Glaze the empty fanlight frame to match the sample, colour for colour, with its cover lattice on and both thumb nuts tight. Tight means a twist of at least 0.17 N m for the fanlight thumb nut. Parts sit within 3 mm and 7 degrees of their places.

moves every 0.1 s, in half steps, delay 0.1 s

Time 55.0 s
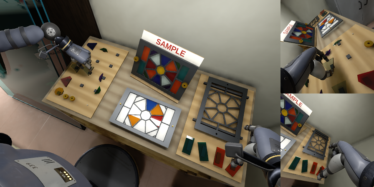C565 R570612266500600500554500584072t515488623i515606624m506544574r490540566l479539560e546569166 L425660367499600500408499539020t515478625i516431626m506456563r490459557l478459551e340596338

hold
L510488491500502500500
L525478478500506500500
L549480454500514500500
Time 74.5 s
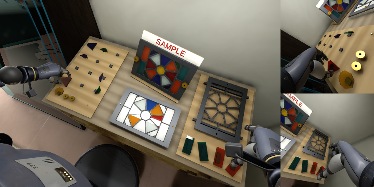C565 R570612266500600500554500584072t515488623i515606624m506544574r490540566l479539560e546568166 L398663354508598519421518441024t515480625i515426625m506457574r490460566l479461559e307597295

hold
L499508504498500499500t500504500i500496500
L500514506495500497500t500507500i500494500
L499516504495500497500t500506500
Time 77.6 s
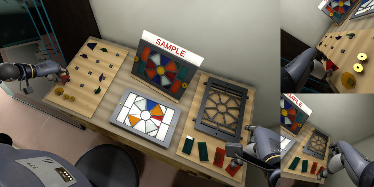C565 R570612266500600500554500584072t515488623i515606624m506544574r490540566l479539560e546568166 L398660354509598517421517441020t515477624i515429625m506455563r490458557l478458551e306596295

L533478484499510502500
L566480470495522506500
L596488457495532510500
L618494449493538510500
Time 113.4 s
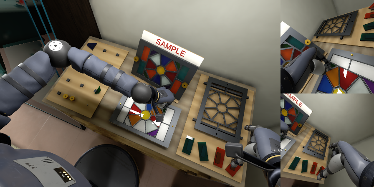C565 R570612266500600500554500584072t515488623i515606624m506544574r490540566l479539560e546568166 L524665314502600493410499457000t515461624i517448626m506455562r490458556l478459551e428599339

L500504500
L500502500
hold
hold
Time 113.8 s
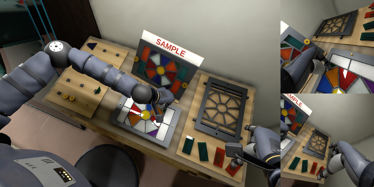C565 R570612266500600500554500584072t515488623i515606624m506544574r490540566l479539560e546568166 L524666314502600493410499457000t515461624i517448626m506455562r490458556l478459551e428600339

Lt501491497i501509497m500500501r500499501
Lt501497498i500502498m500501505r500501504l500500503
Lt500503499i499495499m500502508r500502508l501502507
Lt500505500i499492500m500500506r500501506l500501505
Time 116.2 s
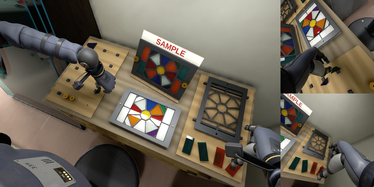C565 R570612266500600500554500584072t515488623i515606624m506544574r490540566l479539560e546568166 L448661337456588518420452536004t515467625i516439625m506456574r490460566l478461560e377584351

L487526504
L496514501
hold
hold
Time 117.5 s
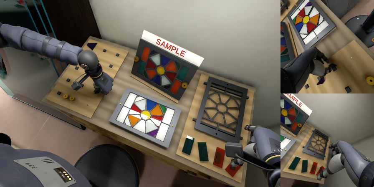C565 R570612266500600500554500584072t515488623i515606624m506544574r490540566l479539560e546568166 L445665337454587519422450538004t515467625i516439625m506456574r490460566l478461560e376586351

L492512502
L494510502i500499500
Le500496500
hold
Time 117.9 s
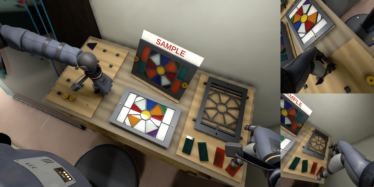C565 R570612266500600500554500584072t515488623i515606624m506544574r490540566l479539560e546568166 L444668338454587520422450538007t515470625i515438625m506456574r490460566l478461560e375587351

L498502501i500498501
hold
Lt500495500i500502501
Lt500494500i500504501
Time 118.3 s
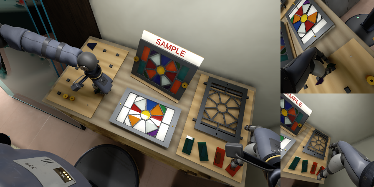C565 R570612266500600500554500584072t515488623i515606624m506544574r490540566l479539560e546568166 L444668338454587520422450538007t515469625i516439625m506456574r490460566l478461560e375587351

Lt500494500i500505500
Lt500494500i501507500
Lt500494500
Lt500493499i500502499
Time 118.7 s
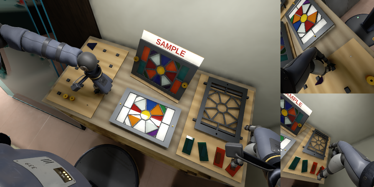C565 R570612266500600500554500584072t515488623i515606624m506544574r490540566l479539560e546568166 L444668338454587520422450538000t515463625i516443627m506456574r490460566l478461560e375587351

Li501508498
Lt501491497i502511497m500501498r500500498l500499498
Lt501488496i502513496m500500497r500500497l501500497
Lm500500497l501499497
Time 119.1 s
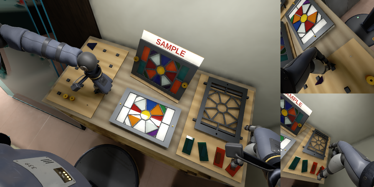C565 R570612266500600500554500584072t515488623i515606624m506544574r490540566l479539560e546568166 L444668338454587520422450538000t515461625i517448626m506456573r490460565l478461559e375587351

Lm500500497r500500497l501499497
Lm500500497r500500497
Lm500500497l500500498
Lm500500497r500500497l500500498
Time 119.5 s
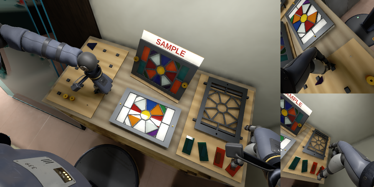C565 R570612266500600500554500584072t515488623i515606624m506544574r490540566l479539560e546568166 L444668338454586520422450538000t514461625i517448626m506456569r490460561l479460555e375587351

L500500500
L500498500m500500497r500499497l500499498
hold
L500496500m500500497r500499498l500499498
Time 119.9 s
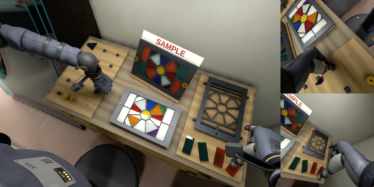C565 R570612266500600500554500584072t515488623i515606624m506544574r490540566l479539560e546568166 L444668338454586520422450538000t514461625i517448626m506456566r490459558l478459553e375587351

L502494499
L506492498
L507486496m500499499r500499499
L506478498
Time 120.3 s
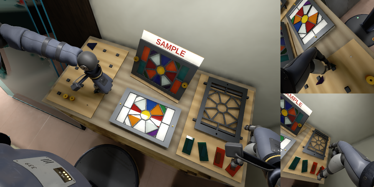C565 R570612266500600500554500584072t515488623i515606624m506544574r490540566l479539560e546568166 L444666338454586520422450538000t514461625i517449626m506456564r490459557l478459551e375586351

L502474499
L500482500
hold
hold
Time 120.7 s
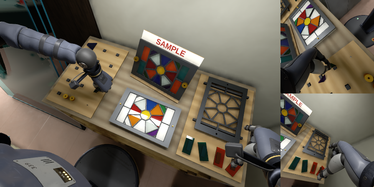C565 R570612266500600500554500584072t515488623i515606624m506544574r490540566l479539560e546568166 L445662337454587520422450538000t514461625i517449626m506455563r490458556l478459551e375584351

hold
L503486495498506499500
L509472487492516500500
L520472475482534501500
L529482464473552502500
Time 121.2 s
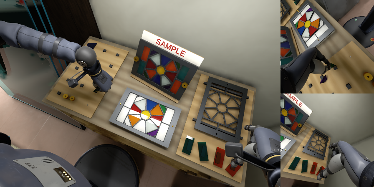C565 R570612266500600500554500584072t515488623i515606624m506544574r490540566l479539560e546568166 L446659336455587520424451543000t514461625i517449626m506455563r490458556l478459551e375583351

L538490458469564501500e559514504
L541494455467570501500
L540498453469572501500
L540500451471574500500
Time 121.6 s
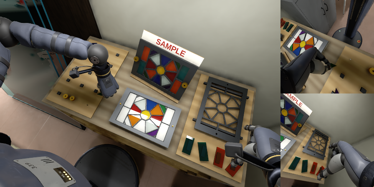C565 R570612266500600500554500584072t515488623i515606624m506544574r490540566l479539560e546568166 L454656328464591519453464581000t514461625i517449626m506455563r490458556l478459551e387586352

L538500451473574500500e588524487
L538500451475574501500e590518480
L540498453479576500500e593516475
L540500453481576499500e590518467
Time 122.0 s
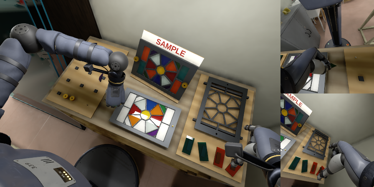C565 R570612266500600500554500584072t515488623i515606624m506544574r490540566l479539560e546568166 L463656317474595517505483598000t514461625i517449626m506455563r490458556l478459551e405592349

L540500451481576499500e589516464
L540500451483578499500e587512456
L537504454487576498500e582510453
L537504456489572497500
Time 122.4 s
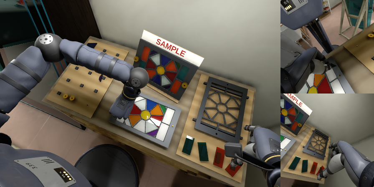C565 R569613266500600500554500584072t515488623i515606624m506544574r490540566l479539560e546568166 L472657307484597516558496581000t514461625i517449626m506455563r490458556l478459551e425596342

L531512462493562498500
L526512469495550497500
L515524481498532499500
L506532492499514498500e511538486
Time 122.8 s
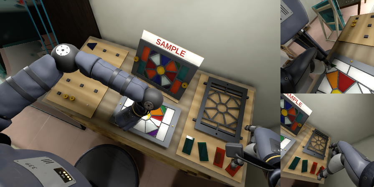C565 R570612266500600500554500584072t515488623i515606624m506544574r490540566l479539560e546568166 L480659298493599515589499546000t514461625i517449626m506455563r490458556l478459551e438597332

L500522500
L498508501500500500500
hold
hold
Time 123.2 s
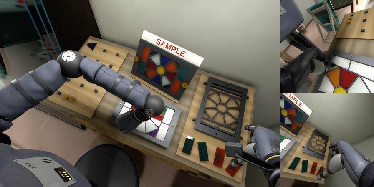C565 R570612266500600500554500584072t515488623i515606624m506544574r490540566l479539560e546568166 L480663298495599515592499540000t514461625i517449626m506455563r490458556l478459551e439602331

L500504500
L501510502
L499512502
L500510500
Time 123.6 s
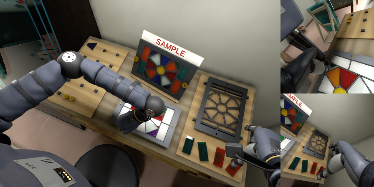C565 R570612266500600500554500584072t515488623i515606624m506544574r490540566l479539560e546568166 L480664297495599515591499540000t514461625i517449626m506455563r490458556l478459551e439603331

L500506500
L499504498
hold
hold
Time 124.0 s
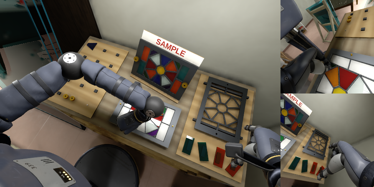C565 R570612266500600500554500584072t515488623i515606624m506544574r490540566l479539560e546568166 L480666297495599515591499540000t514461625i517449626m506455563r490458556l478459551e439604330

L500500500
hold
Lt502488496r499499500
Lt502492497i501506498m500501502r500500501l500501501
